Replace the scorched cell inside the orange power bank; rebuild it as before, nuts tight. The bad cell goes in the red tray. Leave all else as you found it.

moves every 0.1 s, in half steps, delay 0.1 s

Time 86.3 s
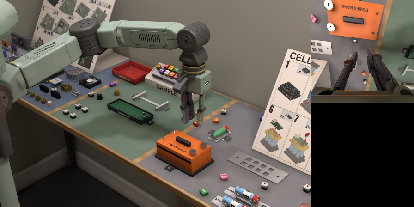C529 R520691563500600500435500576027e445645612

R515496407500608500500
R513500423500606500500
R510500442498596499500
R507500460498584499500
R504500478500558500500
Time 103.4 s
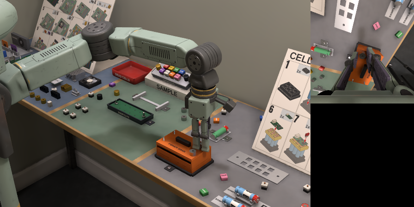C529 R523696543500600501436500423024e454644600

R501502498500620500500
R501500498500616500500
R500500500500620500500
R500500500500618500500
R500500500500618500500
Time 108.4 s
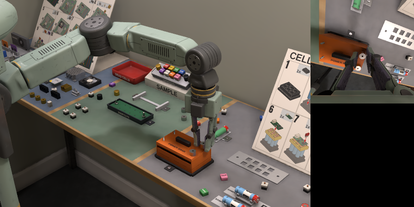C529 R523696543500600500575500434023e453640600

R500500500500616500500
R500500500500620500500
R500500500500620500500
R502500501500618500500
R502500501500618500500
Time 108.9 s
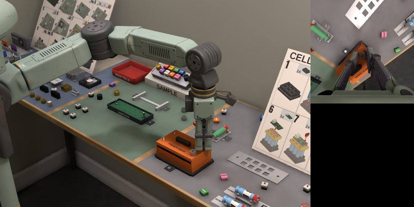C529 R523696543500600500474500403023e454643600

R500500500500616500500e501518503
R500500500500618500500
R500502500500618500500
R501500498500618500500
R500500500500618500500
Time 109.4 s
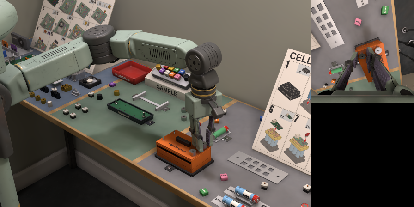C529 R523696543500600500402500479023e454646600

R500500500500620500500
R500500500500618500500
R500500500500620500500
R500500500500618500500
R500500500500618500500
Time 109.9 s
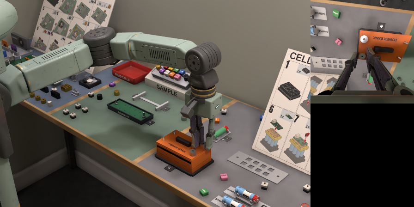C529 R523696543500600500439500579023e454648600

R498500499500618500500
R498500499500618500500
R500500500500610500485
R500500500500572500500e503512499
R500500500500520500500
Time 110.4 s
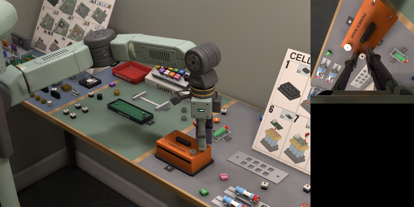C529 R523696543500600500531500595018e454650600

R500500500500456500500
R502500501500406500500
R502500501500386500500
R500500500500380500500
R500500500500378500500
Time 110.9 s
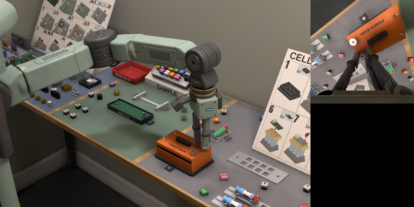C529 R523696543501600500455500589016e454649600

R500500500500380500500
R500500500500382500500
R499500502499380502500
R499500502499380502500e500500500
R499500502500382500500
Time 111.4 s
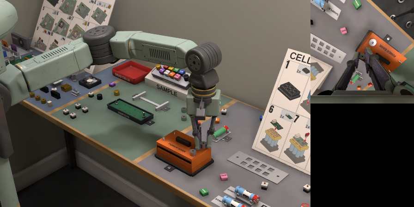C529 R523696543500600500400500498016e454647600

R499500502500380500500
R497500501500382500500
R497500501500382500500
R497500501500380500500
R497500501501380503500
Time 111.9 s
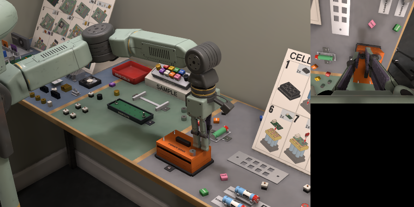C529 R523696543501600500459500409016e454644601

R498500499499380502500
R498500499500380500500
R498500499500382500500
R498500499500382500500e501492496
R498500499500382500500
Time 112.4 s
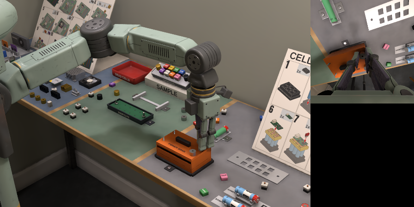C529 R523696543500600500564500423016e453641600

R498500499499380502500
R500500500499382502500
R501500498500380500500
R501500498500390500500
R500496500500430500500
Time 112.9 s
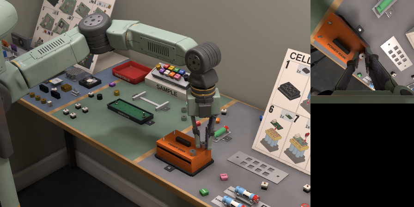C529 R523696543500600500597500523016e452636599

R500494500500476500500
hold
R500498500
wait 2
R500504500
R500508500500500500510
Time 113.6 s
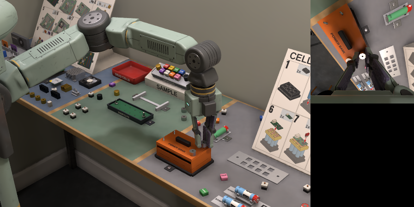C529 R523695543500600500594500533016e452635599

R500506500500502500508
R500502500500510500500
R500500500500550500500
R500500500500592500500
R500500500500610500500
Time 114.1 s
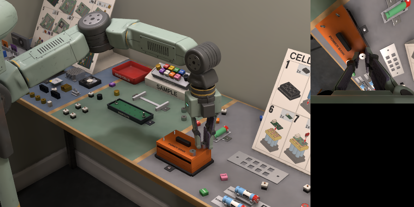C529 R523696543500600500600500508018e452637600

R502500501500616500500
R502500501500612500500
R500500500500614500500
R500500500500616500500e504518501
R500502500500616500500
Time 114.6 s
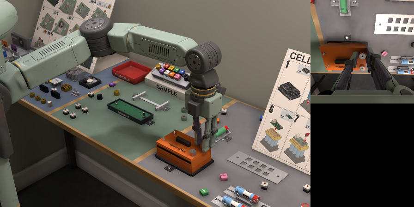C529 R523696543500600500555500416024e453641600

R500500500500614500500
R500500500500614500500
R500500500500614500500
R500500500500610500484
R500500500500570500500
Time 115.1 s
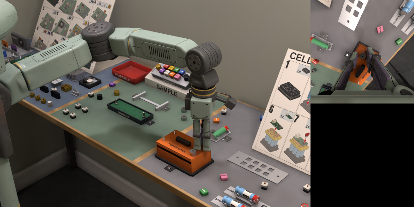C529 R523696543500600500452500412024e454644600

R500500500500518500500
R500500500500456500500
R500500500500408500500
R500500500500388500500e497494501
R500500500500384500500
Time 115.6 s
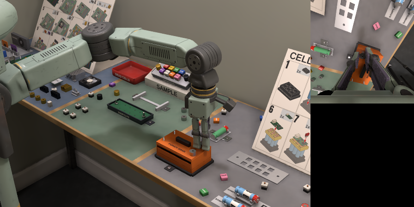C529 R523696543500600500475500403016e454643600

R500500500500382500500
R500500500500384500500
R500500500500384500500
R500500500500382500500
R500500500500386500500e498492499
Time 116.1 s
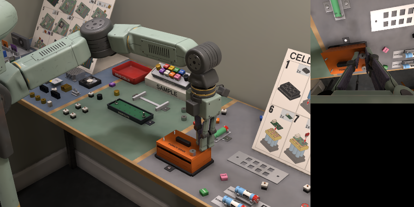C529 R523696543500600500574500433016e453639600

R500500500500382500500
R500500500500384500500
R500500500500390500500
R500496500500434500500
R500494500500476500500
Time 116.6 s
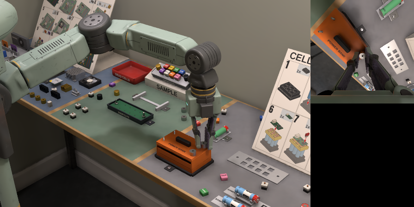C529 R523696543500600500596500529016e452636599

R500494500
hold
hold
hold
R500504500
R500508500500500500510
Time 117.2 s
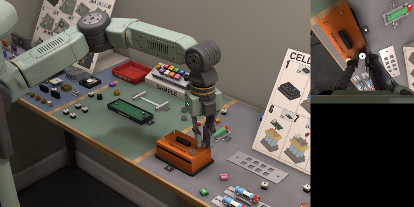C529 R523695543500600500594500533016e452636599

R500506500500502500508
R500502500500510500500
R500500500500550500500
R500500500500592500500
R500500500500610500500
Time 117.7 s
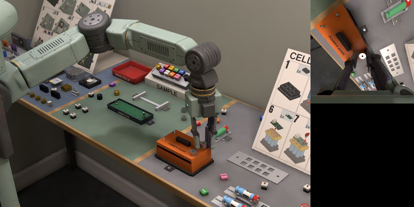C529 R523696543500600500600500507024e452638600

R500500500500614500500
R499500502500614500500
R500500500500614500500
R500500500500616500500
R500500500500614500500
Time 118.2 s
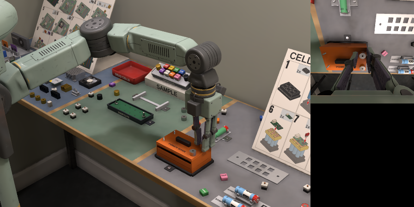C529 R523696543500600500554500416024e453641600

R500500500501612498500
R502500501501614498500
R502502501500616500500e504518500
R500500500500606500484
R500500500500566500500
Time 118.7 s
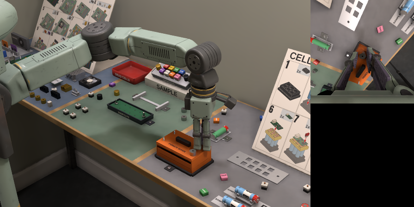C529 R523696543500600500452500412024e454645600

R500500500500518500500
R500500500500458500500
R500500500500408500500
R500500500500388500500
R500500500500386500500
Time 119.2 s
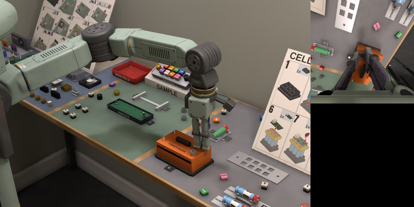C529 R523696543500600500476500403015e453643600

R498500499500386500500
R498500499500384500500e497492501
R500500500500382500500
R500500500500384500500
R500500500500386500500
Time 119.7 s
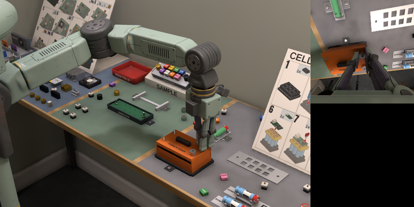C529 R523696543500600500575500433015e453640600

R498500499500384500500
R500500500500382500500
R500500500500390500500
R500496500500434500500
R500494500500476500500
